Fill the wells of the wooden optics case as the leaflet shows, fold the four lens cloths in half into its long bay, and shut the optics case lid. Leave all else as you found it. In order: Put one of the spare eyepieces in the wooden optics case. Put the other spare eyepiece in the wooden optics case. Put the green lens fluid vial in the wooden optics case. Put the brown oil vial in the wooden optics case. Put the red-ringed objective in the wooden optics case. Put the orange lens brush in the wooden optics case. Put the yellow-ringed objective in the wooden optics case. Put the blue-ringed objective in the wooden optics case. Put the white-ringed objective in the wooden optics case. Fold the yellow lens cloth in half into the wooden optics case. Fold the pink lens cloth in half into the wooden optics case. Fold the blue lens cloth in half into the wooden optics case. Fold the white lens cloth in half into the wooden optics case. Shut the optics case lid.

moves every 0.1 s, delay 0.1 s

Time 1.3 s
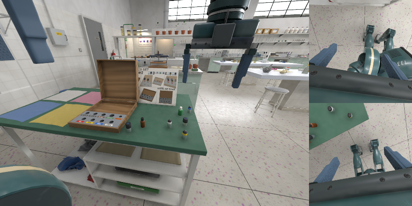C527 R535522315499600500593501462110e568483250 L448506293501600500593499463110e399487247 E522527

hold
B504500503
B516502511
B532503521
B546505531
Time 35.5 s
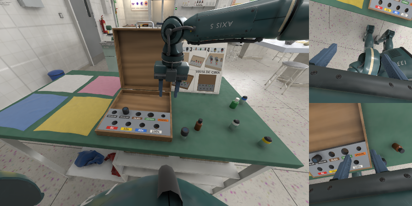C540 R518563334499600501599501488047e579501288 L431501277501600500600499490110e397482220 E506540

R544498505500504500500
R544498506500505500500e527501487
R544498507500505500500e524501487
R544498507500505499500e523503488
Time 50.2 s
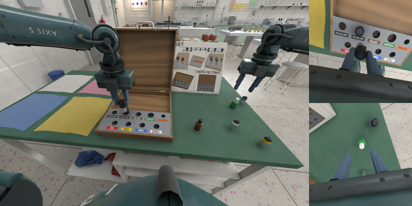C540 R604568351500600500592500462047e609515277 L464569327500600500600500491028e400502289 E506540

L467508520500500500500e482513494
L474514517e488512498
L483519512
L491518507
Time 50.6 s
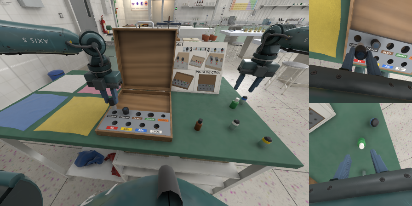C540 R604568351500600500592500462047e609515277 L453574333500600500600500491028e394507288 E506540

L497513503
L499507501e497507502
hold
hold
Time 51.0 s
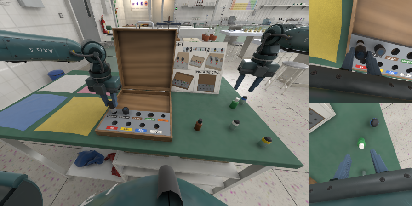C540 R604568351500600500592500462047e609515277 L452578334500600500600500491028e393510289 E506540

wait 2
L500501501
L500502502
L499504502
L500504501
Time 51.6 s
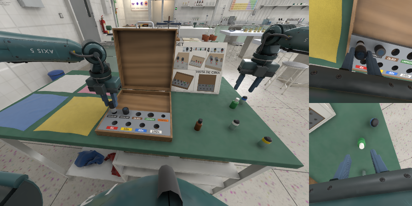C540 R604569351500600500592500462047e609515277 L452579335500600500600500491028e393510289 E506540

L500504500
L500504499
L500504500
L500504500
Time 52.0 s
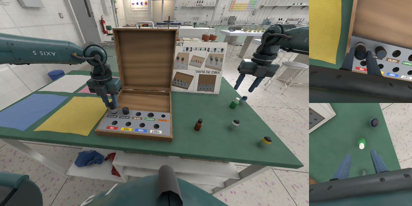C540 R604569351500600500592500462047e609515277 L452580335500600500600500491028e393511289 E506540

L500503500
L500504500
L500504500
L500505500
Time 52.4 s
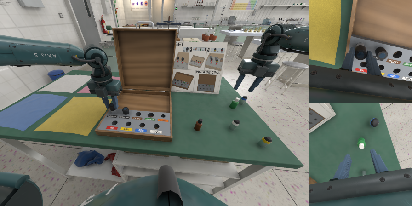C540 R604568351500600500592500462047e609515277 L452582335500600500600500491028e393511290 E506540

L500505500
L500506500
L500506500
L500506500
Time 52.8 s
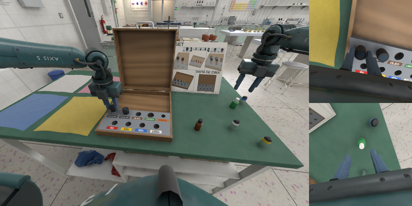C540 R604569351500600500592500462047e609515277 L452584335500600500600500491028e393512290 E506540

L500505500
L500503500
L500502500e498507502
Le497509502
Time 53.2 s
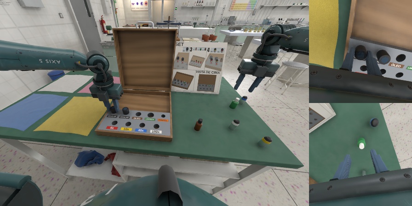C540 R604569351500600500592500462047e609515277 L452586335500600500600500491028e393514291 E506540

hold
L500500500
hold
hold
L500500500500500500516
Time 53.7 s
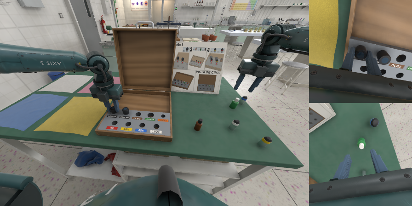C540 R604569351500600500592500462047e609515277 L452587335500600500600500491028e393515291 E506540

hold
hold
hold
hold
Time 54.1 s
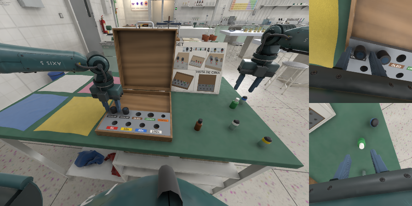C540 R604569351500600500592500462047e609515277 L452587335500600500600500491044e393515291 E506540

hold
L500492500
L500484500
L500476500
L499474500
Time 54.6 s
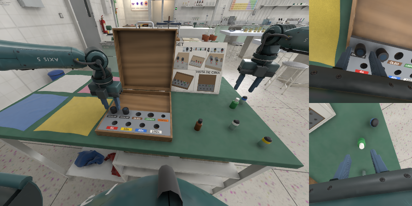C540 R604569351500600500592500462047e609515277 L452581335500600500600500491044e392514290 E506540

L495474502500499500500
L491478504500498500500
L489484505500497500500
L490490504499497500500
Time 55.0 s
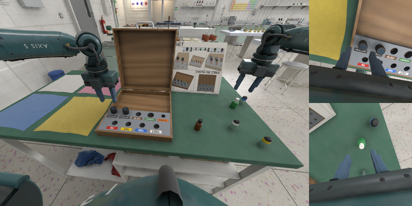C540 R604569351500600500592500462047e609515277 L449571336500600500600500493044e391512288 E506540

L494496503
L497498502500499500500
L499500500
hold
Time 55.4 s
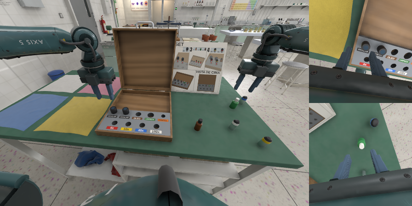C540 R604569351500600500592500462047e609515277 L447570337500600500600500495044e390512287 E506540

L500500500500500500540
L497499502499497499540
L493497503497493497540e498499497
L489495504495489495540
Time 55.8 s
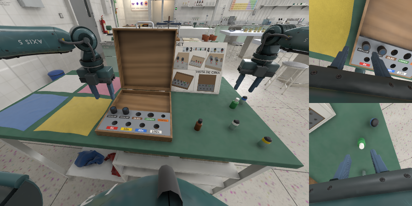C540 R604569351500600500592500462047e609515277 L446570338502600498600498500065e390512287 E506540

L486493506495486493540
L485492507494485493536
L485492508493485493500
L486493509494485493500
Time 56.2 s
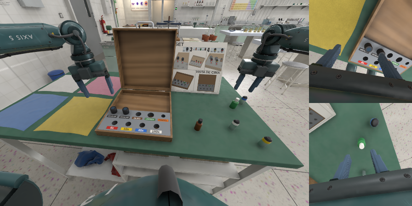C540 R604568351500600500592500462047e609515277 L440566340513599491597489521101e388514285 E506540

L486493509494484493500
L486493509494484493500
L488493510494484493500
L489494510494485493500
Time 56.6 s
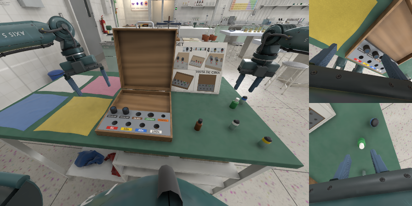C540 R604568351500600500592500462047e609515277 L434564344526596487588482544110e386516284 E506540

L490494510494484493500
L490495511494484493500e500502501
L491495511493484493500e502500502
L492495512494485493500
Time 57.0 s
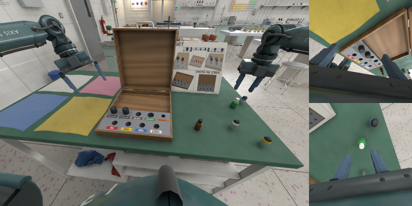C540 R604568351500600500592500462047e609515277 L430561349539591485573479565110e386517285 E506540

L492495513494485493500
L492495513494485493500
L492496514494484493500
L492496514494484493500
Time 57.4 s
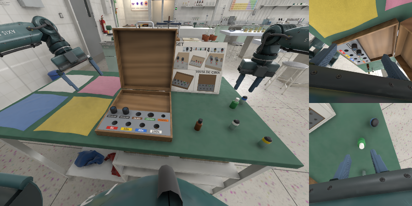C540 R604568351500600500592500462047e609515277 L426559355551585487555479581110e387519287 E506540

L492495515494484493500
L492495516494484494500
L493495516494484494500
L493496517494485493500
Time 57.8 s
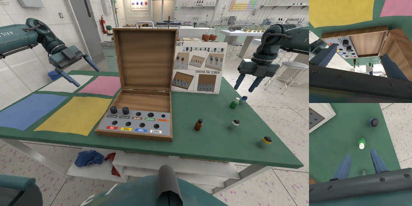C540 R604568351500600500592500462047e609515277 L423557361561579493532483593110e389520290 E506540

L493496517494485493500
L494497517494484494500
L495496518494484494500
L495496519494484493500
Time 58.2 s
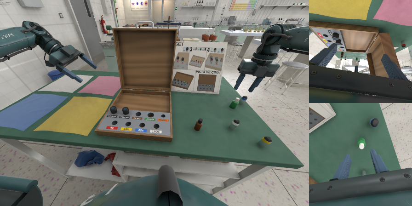C540 R604568351500600500592500462047e609515277 L420556368569572501509490599110e391523293 E506540

L495497519494484493500
L496497519494484493500
L497497518494484493500
L499498519494484494500
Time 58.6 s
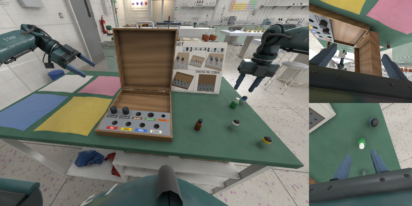C540 R604568351500600500592500462047e609515277 L418554376575565512485499599110e394525297 E506540

L500498520494484494500
L501498519494485493500
L501499519494484493500
L503499520494484493500
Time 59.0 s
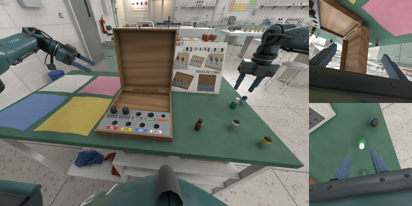C540 R604568351500600500592500462047e609515277 L418554384577559523464511593110e397527299 E506540

L504500520494484494500
L505501521494484494500
L506500521494484493500
L507501521494484493500e503498502
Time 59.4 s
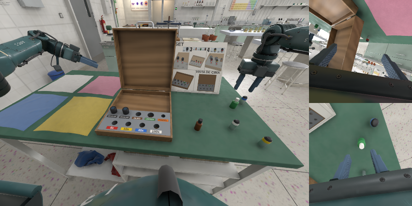C540 R604568351500600500592500462047e609515277 L420554393576555536445523580110e398529300 E506540

L508502522494484493500
L509502522494484494500
L510502521494485494500
L510502519495486494500
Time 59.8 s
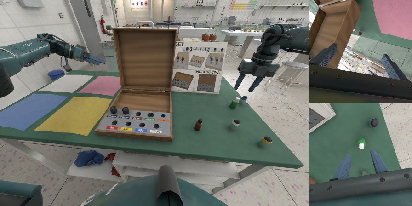C540 R604568351500600500592500462047e609515277 L424555401571552548432535564110e400528301 E506540

L509502517496488495500
L506502513497491496500
L504501508498494498500
L502501504499497499500
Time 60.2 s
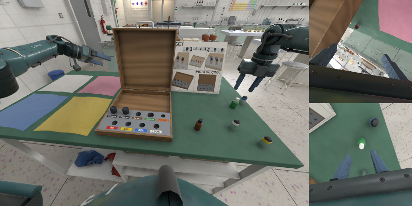C540 R604568351500600500592500462047e609515277 L427556407567550555426543552110e402528302 E506540

hold
L500500500
hold
L499499499500500500495
L497499495501503502500
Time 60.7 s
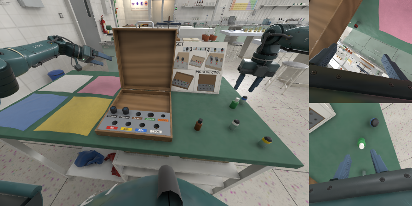C540 R604568351500600500592500462047e609515277 L427555407567550555426543551105e402528302 E506540

R501501500 L495499490503506504495
R501502500 L492498484505510506500
R501503500 L490497480506513508495
R501504500 L490498478506515509500
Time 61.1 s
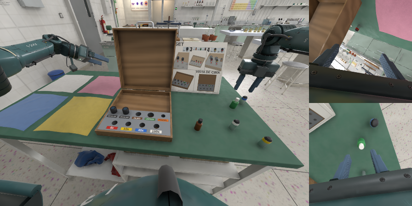C540 R604569351500600500592500462047e609516277 L424555401569552549430533563095e398527300 E506540

R501504500 L490498477507515509495
R501503500 L491498477507514509500
R501503500 L491498477507515509495
R501503500500500501500 L493498478506515509500
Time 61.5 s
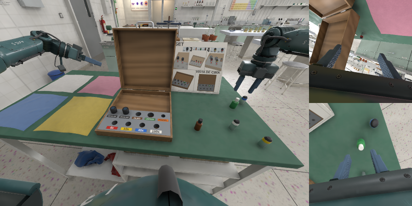C540 R604570351500600500592500462047e609516277 L420554392572557540442517579085e393525296 E506540

R501504501 L493499479506515509495
R501504500 L494499479506514509500
R500504500 L495499479507514508495
R500504500 L496500478506515508500
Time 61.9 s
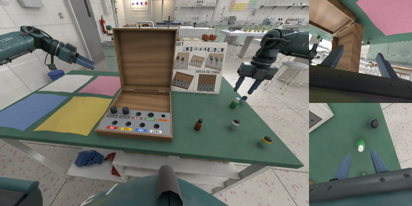C540 R605572351499600500592501462047e609517277 L418553383571563531458503591075e389524292 E506540

R500504500 L497500479506515509495e494491490
R501504500 L498500479506515509500e494490489
R501504500 L499500479507514509495e491493489
R500504500 L499501480507514509500e491496488
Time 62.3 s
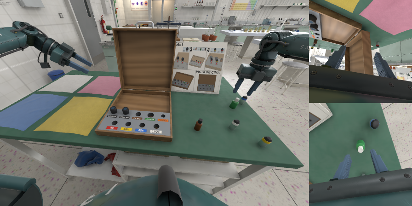C540 R605574352499600500592501462047e610518277 L417553374568570522479489597065e386521287 E506540

R499504500 L500501481507514509495e492497490
R500504500 L502500480506515509500
R500504500 L503500480506515509495
R500505500 L503500481506514509500
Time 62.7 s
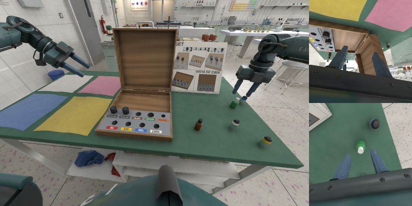C540 R605575352499600500592501462047e610518277 L417553366562577515502479598055e383520283 E506540

R500505500 L503501481507514509495
R500505500 L504501481506515509500
R500505500 L504500481506515509495
R500505500 L505500482506515509500
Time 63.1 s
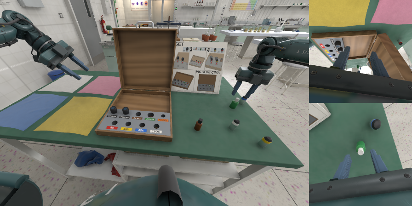C540 R605578352499600500592501462047e610519277 L419553358554583511526471592045e380519278 E506540

R500505500 L505500482507514509500
R500504500 L505501482507514509500
R500505500 L504501481506515509500
R500505500 L504501482506515509500
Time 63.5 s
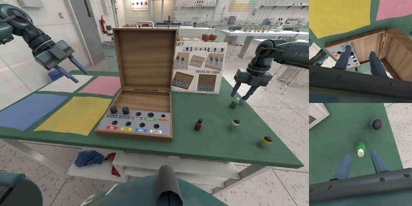C540 R605580352499600500592501462047e610520277 L421553350545589509548467581045e377519274 E506540

R500505500 L504501482506514509500
R500505500 L505500482507514509500e495498490
R500505500 L504500482506515508500e496498491
R500505500 L504501483506515508500
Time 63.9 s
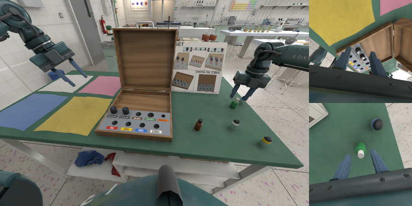C540 R605582352499600500592501462047e611521277 L423554343535593509568468566045e375519270 E506540

R500505500 L503502483506514509500
R500504500 L503501482507514509500
R500504500 L503501482507515509500
R500505500 L503502483506515509500
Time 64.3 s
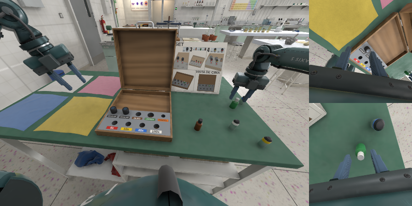C540 R605584352499600500592501461047e611522277 L424554336525596512584472547045e373521266 E506540

R500505500 L503502483506514509500
R500505500 L504502483506514509500
R500505500 L504502483506514509500
R500505500 L504502483507515509500
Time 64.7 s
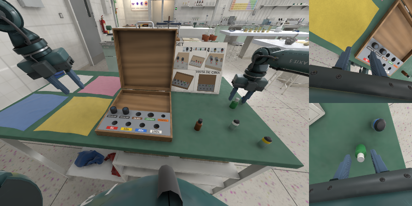C540 R605586352499600500592501461047e611523277 L426555328515597517595481526045e371522263 E506540

R500505500 L503502483507515509500
R500505500 L504502483506515509500
R500505500 L504502484506514509500
R500504500 L504502486505512508500
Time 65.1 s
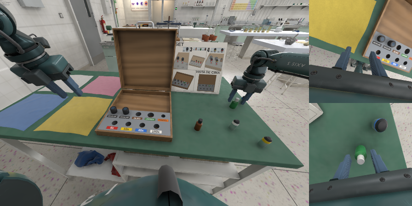C540 R605588352499600500592501461047e611524278 L427556321507597524600492503045e370525260 E506540

R500503500 L503502487505510506500
R500503500 L502502491503508504500
L501501494502506503500
L501500497
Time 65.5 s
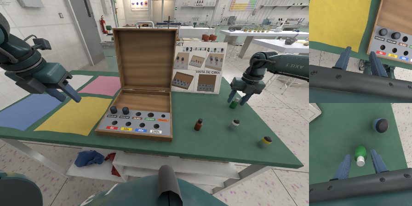C540 R605589352499600500592501461047e611524278 L428556317503596529600499491045e369527258 E506540

hold
hold
hold
R500500500500500500496
hold
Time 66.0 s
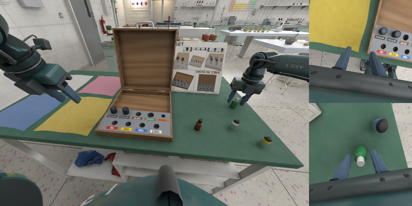C540 R605589352499600500592501461044e611524278 L429556317503596529600500490045e369527258 E506540

R500500500500500500496
hold
R500500500500500500496
hold
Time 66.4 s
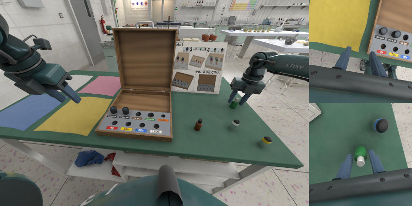C540 R605589352499600500592501461036e611524278 L429556317503596529600500490045e369527258 E506540

R500500500500500500496
hold
R500500500500500500496
hold
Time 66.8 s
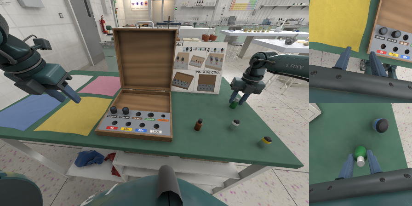C540 R605589352499600500592501461028e611524278 L429556317503596529600500490045e369527258 E506540

R500500500500500500496
hold
R500500500500500500496
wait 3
R500492500
R499482500
R495471499
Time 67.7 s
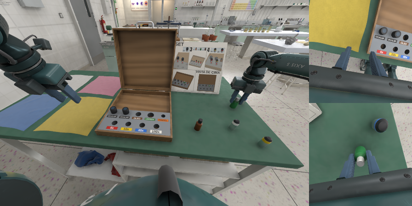C540 R605586352499600500592501461028e611523277 L429556317503596529600500490045e369527258 E506540

R490466497500500499500
R479468494500499499500
R469476492e496483496
R462484491500498500500e495485497
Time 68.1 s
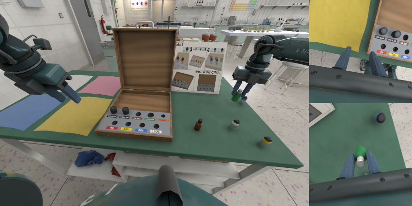C540 R597573349500600500593500462028e610516276 L429556317503596529600500490045e369527258 E506540

R461490491500498500500e495489499 Le500497498
R459494490500497501500e495492501
R459497491500497501500e493492503 L500500500
R458499491500497500500
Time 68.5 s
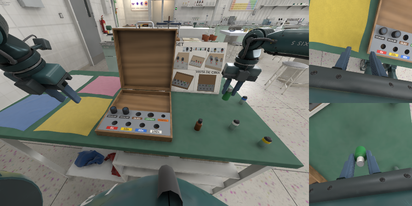C540 R580570346500600501594500466028e608512276 L429556317503596529600500490045e369526258 E506540

R459499492500497500500
R458499492500496501500
R458499492500495501500
R458499492499495500500
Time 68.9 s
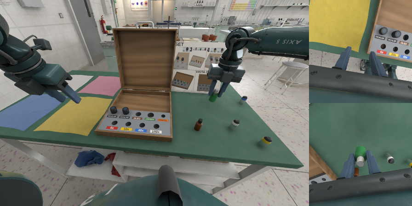C540 R563570342500600501596500471028e603510279 L429557317503596529600500490045e369526258 E506540

R458499492499496500500e481492510
R459500493500496500500e480491510
R459500493500495500500
R458499493500495501500
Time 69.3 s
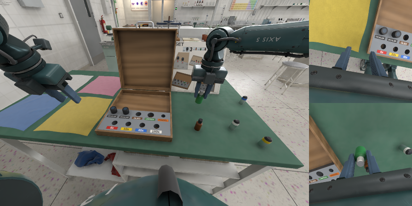C540 R545570339501600500597499477028e594507284 L429557317503596529600500490045e369526258 E506540

R458500492500496501500
R458499492500496500500
R458500492500496500500e473495510
R458500493500497500500e472495509
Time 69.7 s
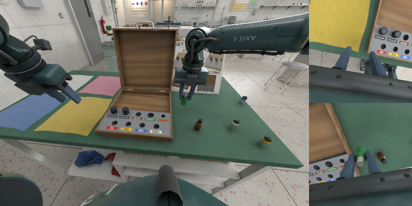C540 R527570336500600500599500483028e584506289 L429557317503596529600500490045e369526258 E506540

R459501493500497500500e472497509
R458502493500497501500e471499509
R458504493500497501500
R459507493500497500500
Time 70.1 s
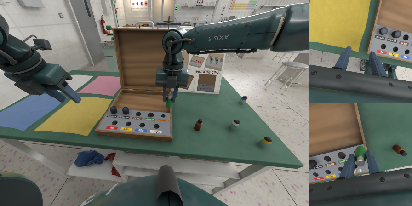C540 R510570333500600500599500487028e572505292 L429556317503596529600500490045e369526258 E506540

R461509493500497500500
R467513495
R475516497
R486516498
